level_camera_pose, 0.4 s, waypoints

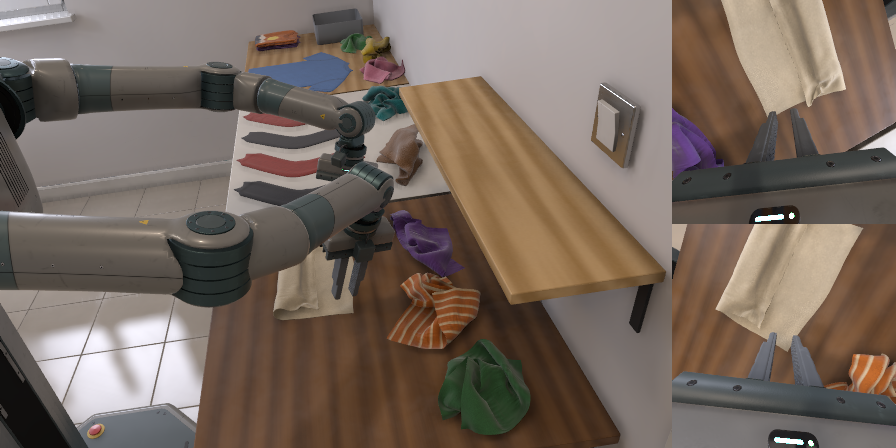R -62 723 824, -25 96 11, 91 19 37, 25. L -74 723 1045, -24 96 -14, -96 -21 20, 23. Base. Camera 1528, -6 56 82, 99 11 0
R484681456475596511591519537025 L481681511476596486404479520023 B500500500

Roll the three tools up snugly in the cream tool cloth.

R486679456483598513571503570025 L483679510485598485417496556026
